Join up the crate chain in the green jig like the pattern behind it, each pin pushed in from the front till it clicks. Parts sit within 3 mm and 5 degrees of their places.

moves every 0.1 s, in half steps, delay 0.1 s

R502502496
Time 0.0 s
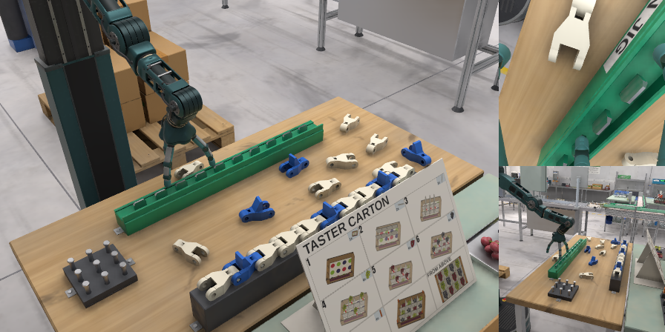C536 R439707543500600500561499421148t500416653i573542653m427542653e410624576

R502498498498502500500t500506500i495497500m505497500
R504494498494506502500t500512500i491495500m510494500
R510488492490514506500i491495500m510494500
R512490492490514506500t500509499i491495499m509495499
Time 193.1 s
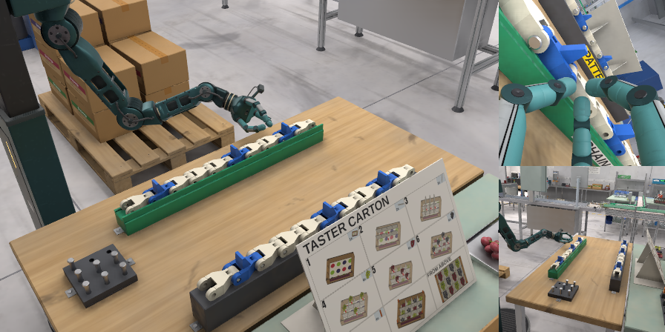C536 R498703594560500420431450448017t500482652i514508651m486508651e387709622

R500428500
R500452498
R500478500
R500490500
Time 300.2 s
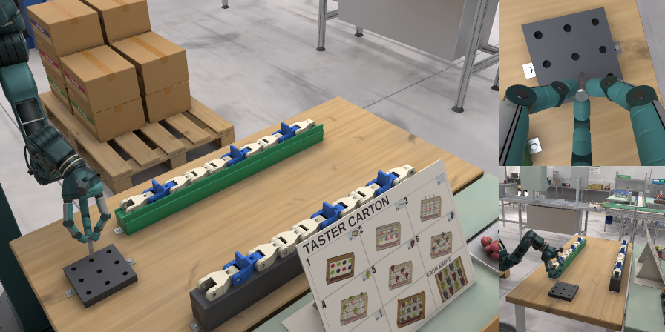C536 R392703470509585449401515508010t500487652i512507651m488507652e345704544

R488504570468482499500
R488506570468482499500
R488506570466482499500
R488506572464482499500
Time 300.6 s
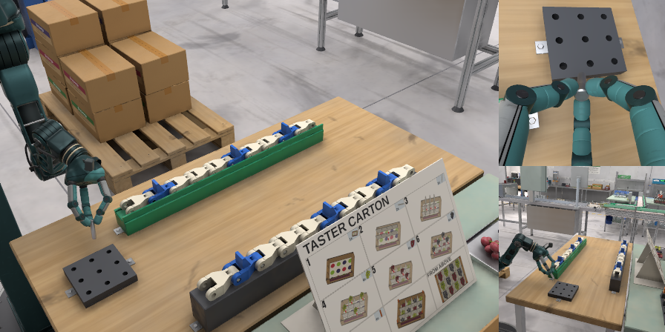C536 R389703486519568429402515489010t500487652i512507652m488507652e335714562

R490504572464482499500
R492504572466482499500
R494506570466482497500
R496508570466480499500
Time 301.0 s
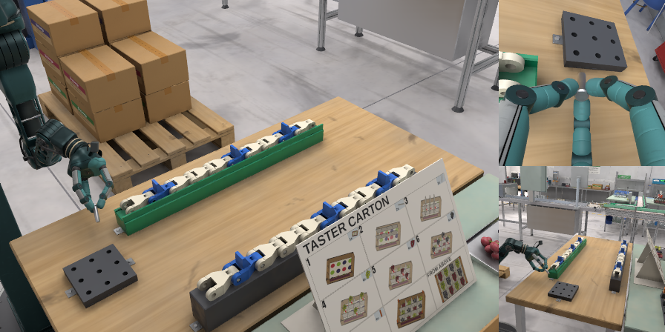C536 R388703501529548417404511472010t500487652i512507652m488507652e320718584

R500508570466480499500i486491492m515490491
R510508568468480501500i486491492m515490491
R520510565470478503500i486491492m515490491
R537514557470478503500i486491492m515490491
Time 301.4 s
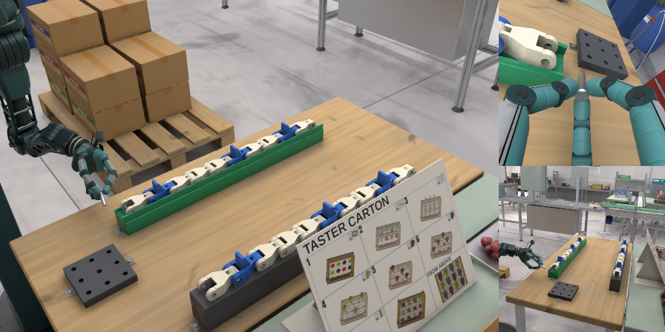C536 R388704515541528413409503458010t500487652i512507652m488507652e304714599

R551520549470478503500i487491492m515490491
R565524542470478503500i487491492m515490491
R567524536470480501500i487491492m515490491
R555520527476486499500i487491492m515490491
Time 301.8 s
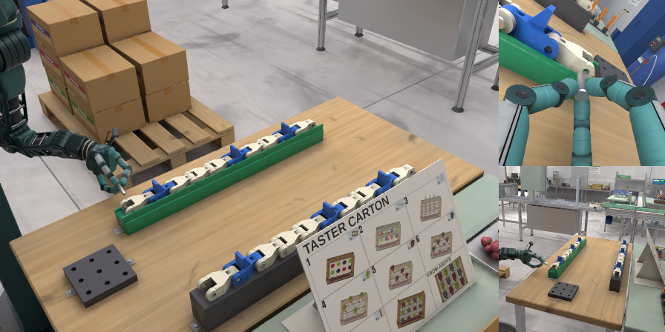C536 R397707525553512416416491446010t500487652i512507652m488507652e297713597

R538514517484492500500i487491492m515490491
R520508508i487491492m515490491
Ri487491492m515490491
Ri487491492m515490491
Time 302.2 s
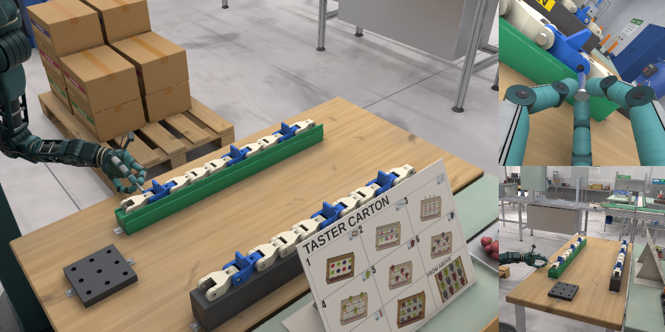C536 R407711530560499420421482441010t500487652i512507652m488507652e299714593

Ri487491492m515489491
Ri487491492m515489491
R502498498i487491492m515489491
R504498496i487491492m515489490
R508498490i487491492m515489490
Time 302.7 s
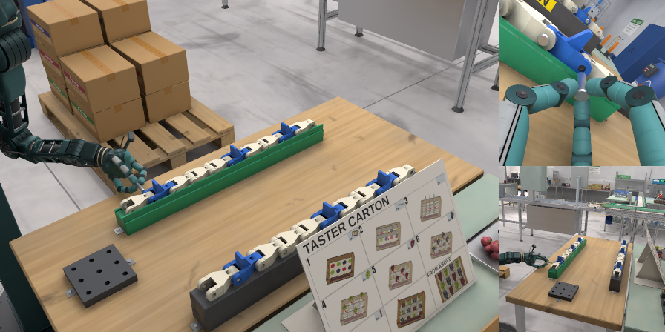C536 R407710530560500420421482441010t500487652i512507652m488507652e299714593

R510500488i487491492m515489490
R510500486i487491492m514489490
R508498488i487491492m514489491
R510498486i487491492m514489491
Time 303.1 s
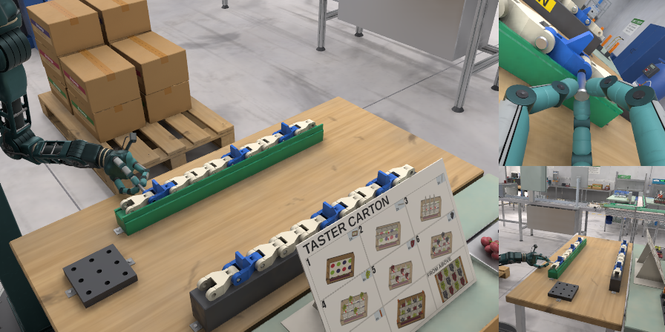C536 R409710528560500420421482441010t500487652i512507652m489507652e302715592

R510500486i487491492m514489491
R512500484i487491492m514489491
R512500482i487491492m514489491
R510500486i487491492m514489491
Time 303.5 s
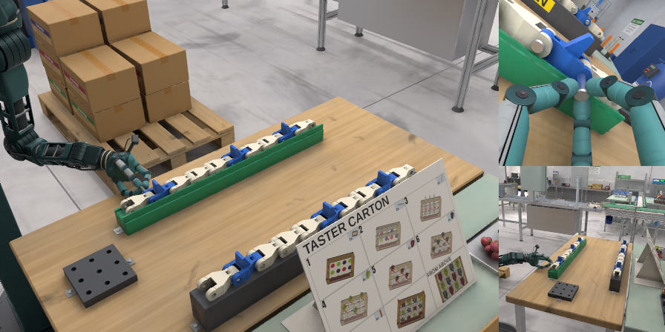C536 R411710525560500420421482441010t500487652i512507652m489507652e305716591

R506500492i487491492m514489491
R504500496i487491492m514489491
Ri487491492m514489491
Ri487490492m514489491
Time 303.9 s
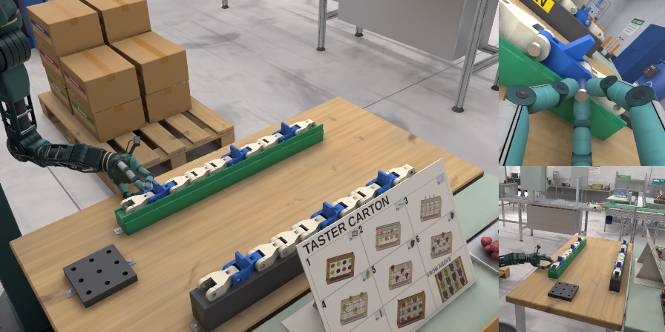C536 R413710523560500420421482441010t500487652i512507652m489507652e307716590

Ri487490492m514489491
Rt500509495i490493494m511491493
Rt500503498i497497498m504497498
Rt500499500i501500500m499500500
Rt500499500i501501500m499501500
Rt500498500i502501500m499501500
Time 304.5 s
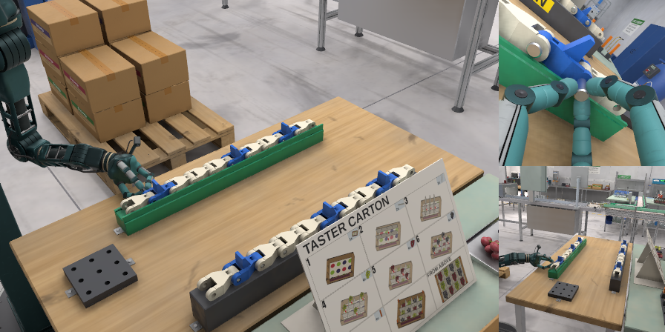C536 R413710523560500420421482441012t500485652i513507652m487507652e307716590

Rt500498500i502501500m498501500
Rt500497500i503502500m497502500
Ri502501500
Rt500498500i502501500
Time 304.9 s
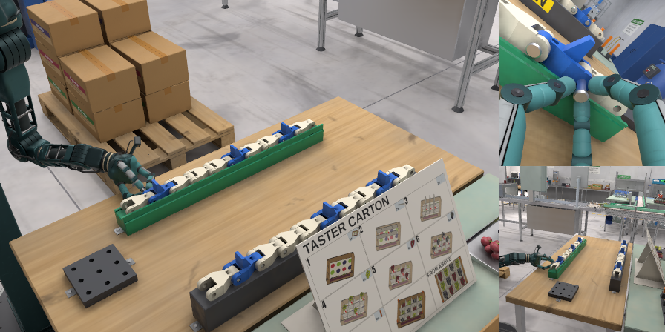C536 R413710523560500420421482441018t500483652i515509652m485509652e308716590

hold
Rt500499500
R496500506498502502500
R490500512496500504500m499500500
R488498516492500512500i501500500
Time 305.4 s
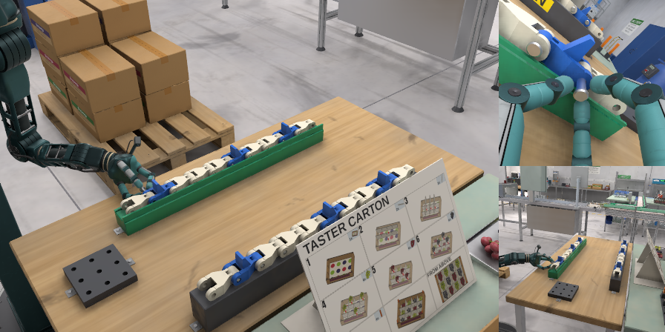C536 R413710523559499419421481442021t500481652i516509652m484509652e307716590

R490496514485500522500t500502500i498499500m502499500
R492494512479500528500t500504500i497498500m504498500
R492496508479498530500
R494496506483498526500t500504500i496498500m504497500
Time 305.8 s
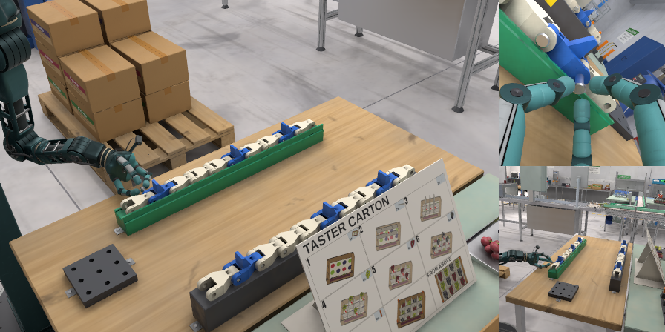C536 R411710526560500420426463445017t500484652i515509652m485508652e305716591

R496498506488500520500t500504500i496498500m504497500
R498498504492500510500i496498500m504497500
Rt500504501i496498500m505497500
R502500496t500504501i496498500m505497500
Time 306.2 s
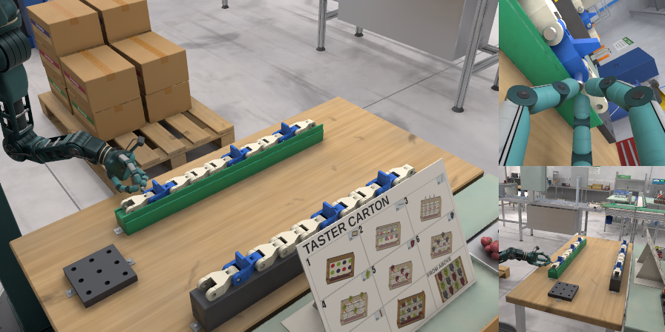C536 R410709527560500420431450448007t500488652i511506652m490506653e304716590

R504500494t500504500i496498500m505497500
R508500488t500506500i496498500m504497500
R512500484i496497500
R514500480t500504498i496498498m505497497
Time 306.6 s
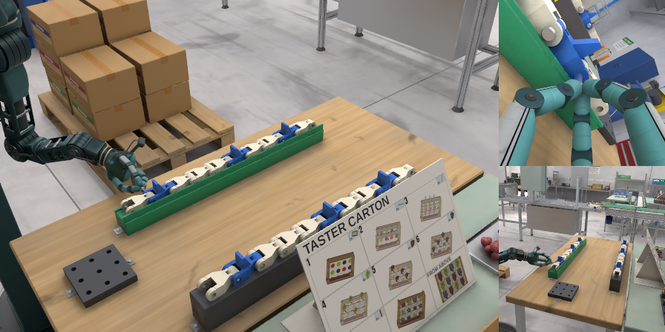C536 R411709525560500420431450448000t500492653i508505653m493504654e306716590

R517500478t500506497i494496497m507496496
R521500476t500516490i481489486m520488486
R521500474t500526483i469482474m531482474
R519500478t500531477i464479465m537479464
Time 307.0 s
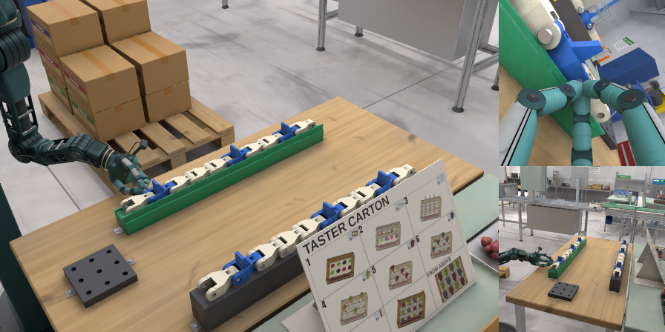C536 R413709522560500420431450448000t500493653i506504652m494503653e309717589

R514498482t500530478i465480466m536479465
hold
hold
R510500488
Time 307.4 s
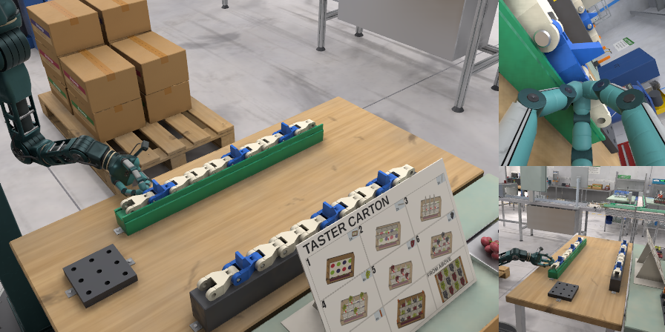C536 R414709521560500420431450448000t500494652i506503652m495503652e312717588

hold
R510500490
R506500494
R502500500t500529480i466480468m535480467
R490498514t500515489i479488482m522487481
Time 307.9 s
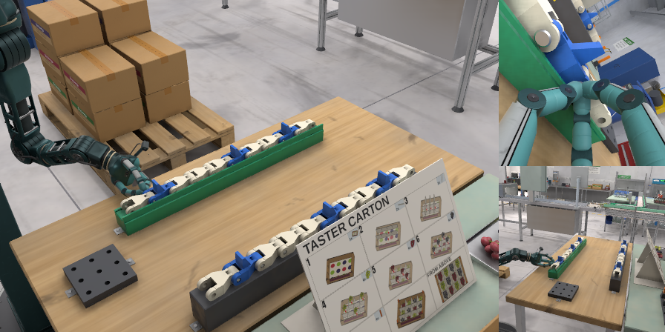C536 R414709521560500420431450448000t500494652i506503652m495503652e311717588

R477494531t500486499i508504497m492504497
R465478547t500471500i527516500m470517500
R461462551498500498500t500466501i529517501m469518501
R463448549496502496500t500473502i527515503m473515503
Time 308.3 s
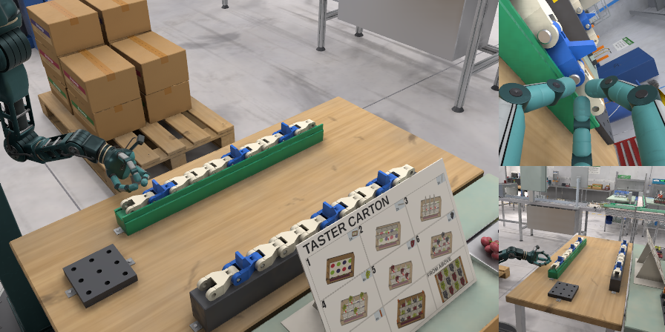C536 R409706528560500420431450448026t500476652i517510651m482510651e305716590

R469440545496502496500t500487500
R475448535498502496500m495503500
R481464522
R492482512498500498500
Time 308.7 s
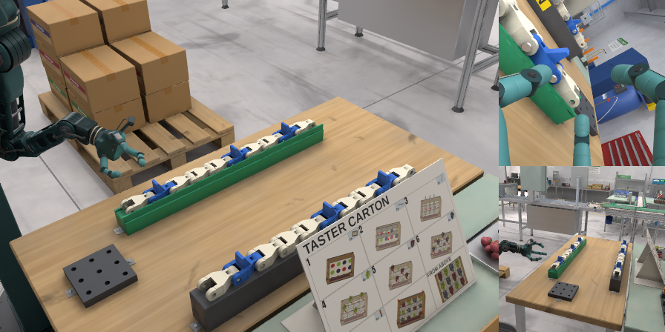C536 R403696536559497420429451449069t500457652i537521653m463521653e297714589

R498494504
hold
hold
hold
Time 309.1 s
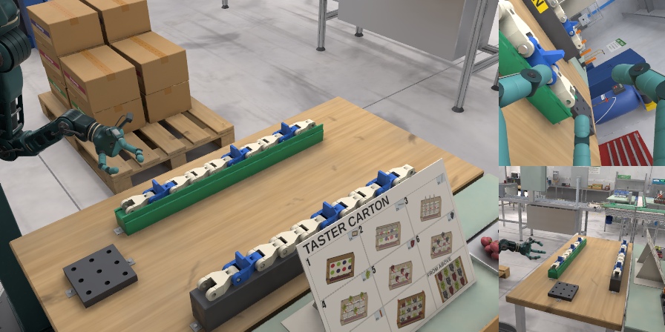C536 R402694537560496420429451450070t500457652i537522653m463522653e296714589

hold
hold
hold
hold
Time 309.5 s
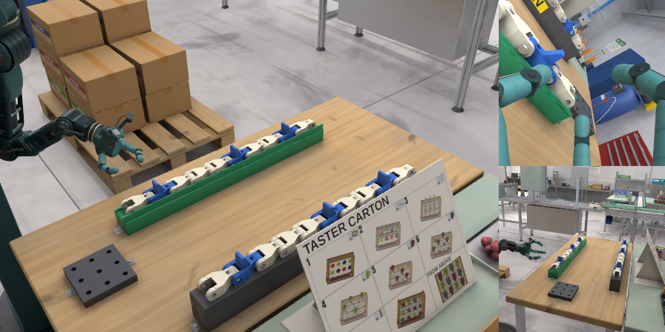C536 R402694537560496420429451450070t500457652i537522653m463522653e296714589

hold
hold
hold
hold
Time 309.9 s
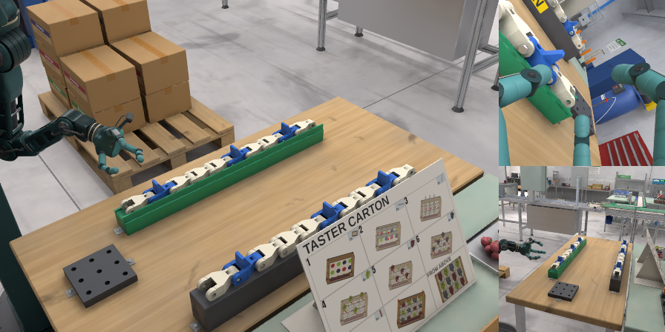C536 R402694537560496420429451450070t500457652i537522653m463522653e296714589

done
